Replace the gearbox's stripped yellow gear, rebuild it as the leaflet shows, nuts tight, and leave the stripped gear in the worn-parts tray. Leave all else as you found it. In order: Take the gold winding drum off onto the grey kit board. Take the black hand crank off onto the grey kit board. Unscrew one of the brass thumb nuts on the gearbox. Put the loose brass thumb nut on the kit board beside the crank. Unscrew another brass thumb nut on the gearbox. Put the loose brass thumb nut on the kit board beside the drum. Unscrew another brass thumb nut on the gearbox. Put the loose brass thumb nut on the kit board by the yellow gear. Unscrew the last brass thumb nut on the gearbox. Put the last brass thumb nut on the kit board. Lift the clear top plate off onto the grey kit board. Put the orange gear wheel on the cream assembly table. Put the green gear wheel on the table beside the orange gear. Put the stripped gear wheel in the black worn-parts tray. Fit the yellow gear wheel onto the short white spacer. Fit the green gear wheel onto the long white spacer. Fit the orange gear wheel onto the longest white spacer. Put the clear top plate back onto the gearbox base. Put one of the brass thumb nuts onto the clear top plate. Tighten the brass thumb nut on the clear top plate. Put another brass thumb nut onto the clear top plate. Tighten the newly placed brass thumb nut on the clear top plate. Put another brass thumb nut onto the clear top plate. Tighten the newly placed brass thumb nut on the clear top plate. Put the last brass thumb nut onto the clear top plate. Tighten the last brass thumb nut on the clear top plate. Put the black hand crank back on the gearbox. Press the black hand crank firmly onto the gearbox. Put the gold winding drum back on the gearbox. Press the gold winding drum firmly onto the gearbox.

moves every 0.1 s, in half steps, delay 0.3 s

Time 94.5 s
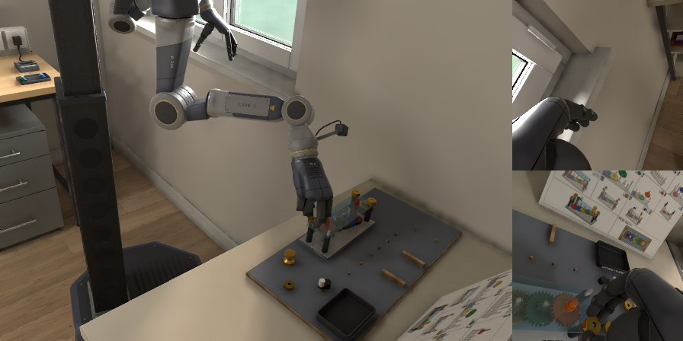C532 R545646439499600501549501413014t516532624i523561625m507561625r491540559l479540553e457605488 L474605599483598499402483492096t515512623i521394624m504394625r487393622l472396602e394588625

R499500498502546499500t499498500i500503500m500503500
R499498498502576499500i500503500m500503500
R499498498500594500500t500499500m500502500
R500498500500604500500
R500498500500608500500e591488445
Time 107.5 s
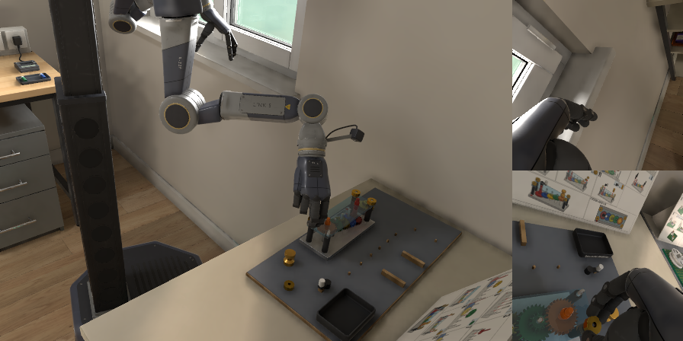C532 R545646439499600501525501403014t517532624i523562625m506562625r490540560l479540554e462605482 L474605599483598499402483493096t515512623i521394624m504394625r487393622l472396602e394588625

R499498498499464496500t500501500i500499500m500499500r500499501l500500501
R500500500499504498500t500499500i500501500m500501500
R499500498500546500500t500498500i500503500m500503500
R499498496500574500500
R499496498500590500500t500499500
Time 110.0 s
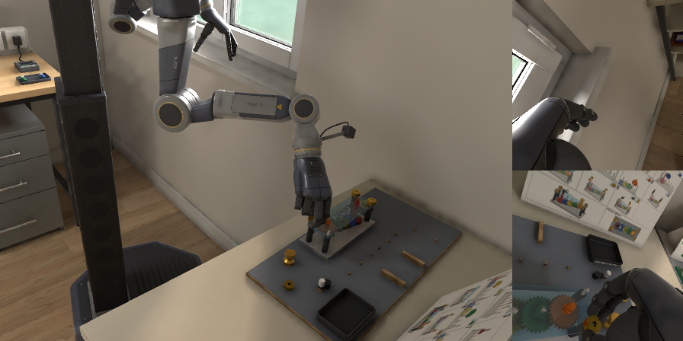C532 R545646439499600501539501408015t517533624i523563625m506563624r490540561l479540555e459606485 L474605599483598499402483492096t515512623i521394624m504394625r487393622l472396602e394588625

R499500498497494497500t500499500i499502500m500501500
R499500498500536500500t500499500i499503500m500502500
R501496496500570500500m500502500
R501496496500588500500i500501500
R500496500500600500500i500499500
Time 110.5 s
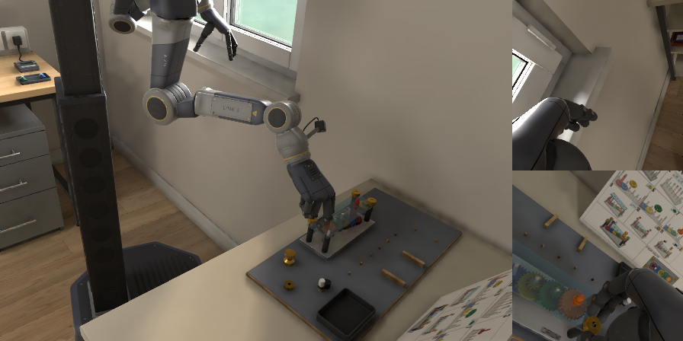C532 R545646439500600500559500419018t517531624i523564625m506563624r491540561l479540555e457605488 L474605599483598499402483493096t515512623i521394624m504394625r487393622l472396602e394588625

R500498500500606500500t501502499e587488434
R501500502500608500500
R498500501501584502500t498500500i501502501m500502501r500500505l500499504
R498502501501540502500t498505499i501500500m500499500r500500504
Rt499509498i500497499m500497499r499501500l500500501
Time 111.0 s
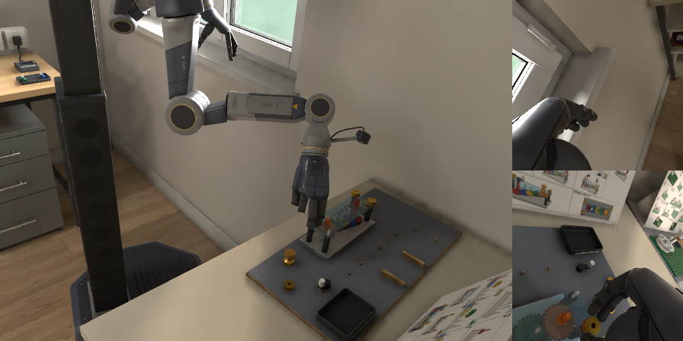C532 R545646439501600500469500405020t517530624i523564625m506565624r491540561l479540555e475603474 L474605599483598498402483493096t515512623i521394624m504394625r487393622l472396602e395588625

Rt501514496i499494498m499494498r500500497l501500497
R496498499500474500500r500500497l501500497
R497498499500430500500r500500497l501501498
R497496499500402500500r500500497l500500498
R497494497500394500500t499511497l500500498
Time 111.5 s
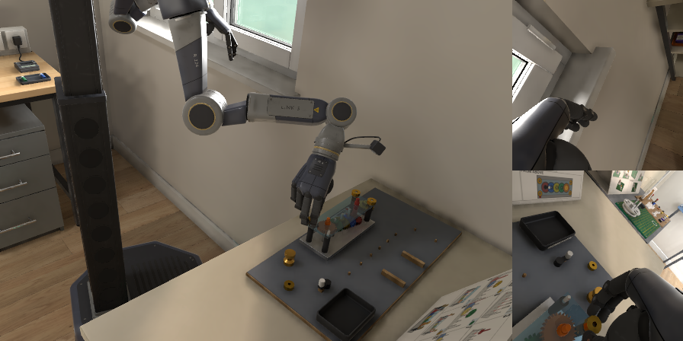C532 R545646439500600500460500408015t516533623i523563624m506563624r490540562l479539556e478602473 L474605599483598498402483492096t515512623i521394624m504394625r487393622l472396602e394588625

R496494495500398500500r500500497l500500498
R498496494499408498500i500496499l500501498
R498498494499416498500t499510497
R499498496497444497500t499504499i500498500m500499500r500500501l501500500
R499500498497480497500t500499500i500501500m500501500l500499501
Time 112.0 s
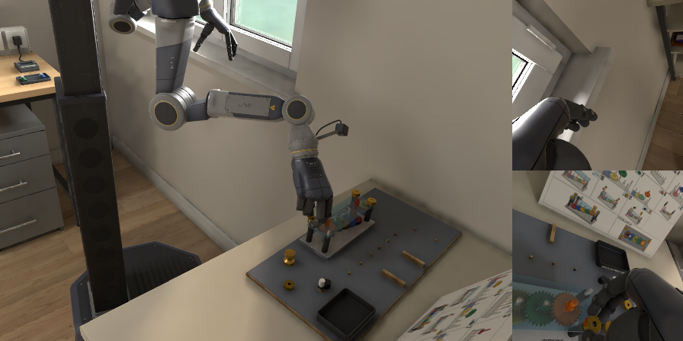C532 R545646439499600501549501413014t517533624i523563624m505562624r490540558l479540553e458606486 L474605599483598499402483493096t515512623i521394624m504394625r487393622l472396602e395588625

R499500498500524500500t500498500i500502500m500502500
R501498496500562500500t500499500
R501496496500582500500
R499494498500596500500i500499500m500499500
R498496501500606500500t500502499m500499500e579488431
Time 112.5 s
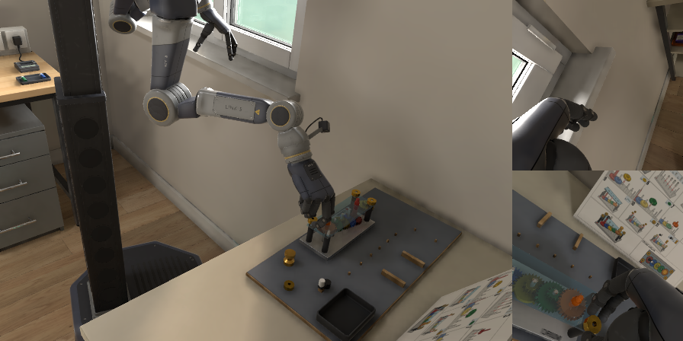C532 R545646439500600500550500413019t516530624i523564624m505564624r491540559l478539554e458606487 L474605599483598499402483493096t515512623i521394624m504394625r487393622l472396602e395588625

R500500500498610501500
R499504498499596503500
R498502501501552502500t501503500
R496500501503516501500t501503500
hold
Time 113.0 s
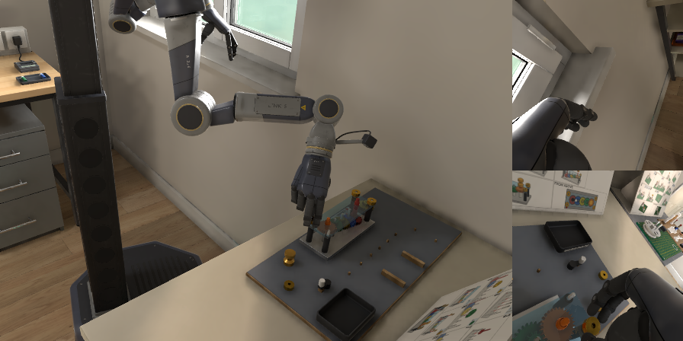C532 R545646439500600499459499409018t516530624i523563624m505563624r491540559l478539554e478602472 L474605599483598499402483493096t515512623i521394624m504394625r487393622l472396602e394588625

R497498499500500500500
hold
Rt498500500i500502501m501501501r499500507l500500506
Rt499505499i500500501m501500500r499500506l500500505
Rt499510497i500497499m500497499r500501502l501500502
R497498499502498499500t500514496i499494498m500495498r500500497l501501497
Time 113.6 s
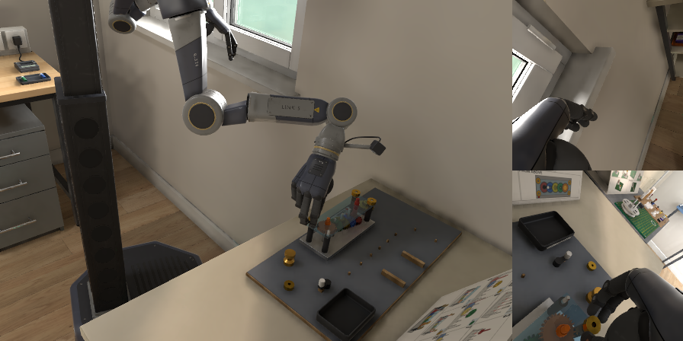C532 R545646439500600499452499412018t517531624i523564625m505563624r491540560l478539554e480601472 L474605599483598499402483492096t515512623i521394624m504394625r487393622l472396602e394588625

R497498499500484500500r500500497l501501497
R497498497500444500500r500500497l501500498
R495496498500408500500r500500497l500500498
R495494498499396498500m500496499l500500498
R498494494499398498500r500501497l500500498
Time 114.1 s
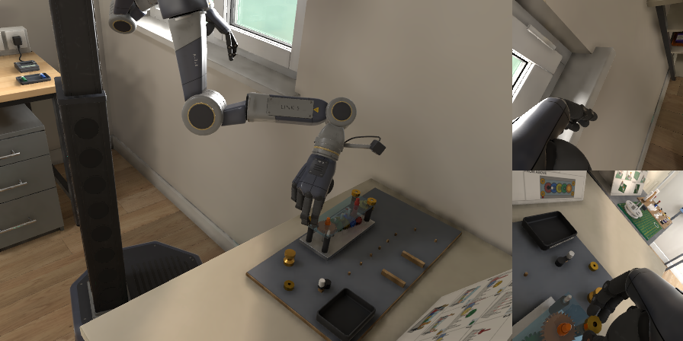C532 R545646439500600500463500407015t516533624i523562624m506563624r490540562l479540555e475603473 L474605599483598499402483492096t515512623i521394624m504394625r487393622l472396602e394588625

R498496494499406498500i500496499l500501498
R498496494499412498500
R500498494497434499500t499506498i500498499m500498499
R501500497497470497500t500499500i499500500m500499500r500499501l500499501
R499500498499512498500t500499500i499502500m500502500l500499501
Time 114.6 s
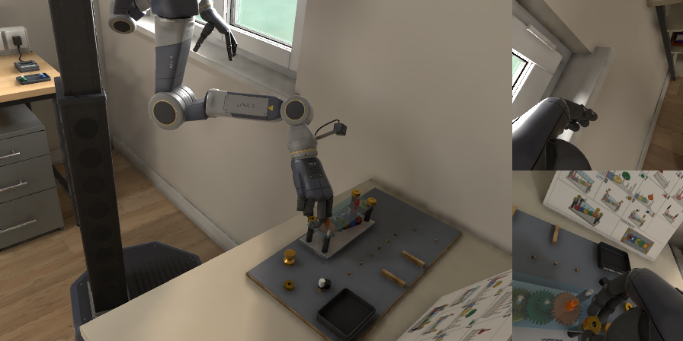C532 R545646439499600501552502414014t517533624i523562624m506562624r490541558l479541552e457605488 L474605599483598498402483493096t515512623i521394624m504394625r487393622l472396602e394588625

R499498496500552500500t500499500i500503500m500503500
R501496496500576500500i500502500m500502500
R501494497499592498500
R500496500500604500500i500498500e575492430
R498500501500608500500
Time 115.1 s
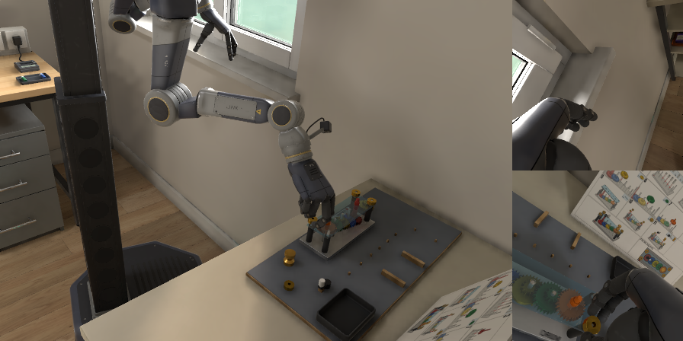C532 R545646439499600500547501412020t517529624i523564624m506564624r490540559l478540553e459605485 L474605599483598499402483493096t515512623i521394624m504394625r487393622l472396602e394588625

R497502499498604501500t500502499
R498502501501568502500
hold
R496498501501504502500
Rt500502500
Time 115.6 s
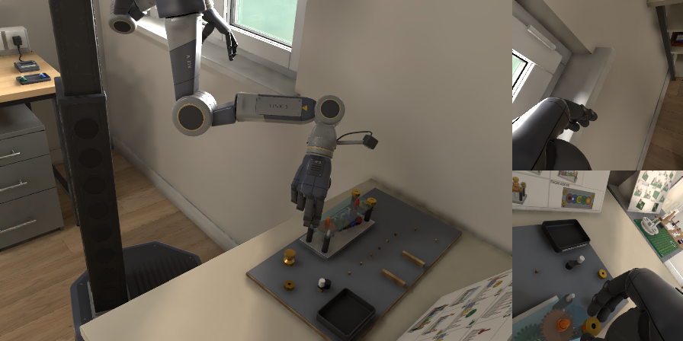C532 R545646438501600499457499410019t516529624i523563624m506564624r490540559l478540553e479602472 L474605599483598499402483493096t515512623i521394624m504394625r487393622l472396602e394588625

hold
Rt498499501i501500501m500499501r500500507l501499507
Rt498502500i500502501m500500501
Rt499506499i500499500m500498500r500501504l501500503
R497500499502498499500t500512497i499496499m500495498r500500497l500500497
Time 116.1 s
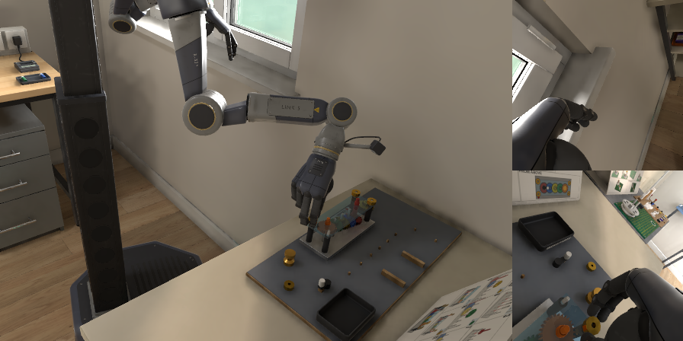C532 R545646439500600499452499412019t517530624i523563624m506564624r490540559l478540553e480601471 L474605599483598499402483492096t515512623i521394624m504394625r487393622l472396602e394588625

R497500499502492499500t501512497i500495499r500500497l501500497
R497496499500458500500t501512497i500495499r500500497l501500497
R498494501500416500500t501513496m500496498r500500497l501501498
R497492497499398498500l500500498
R498492494499398498500t500513496i499494498m500494498r500500497l500500498
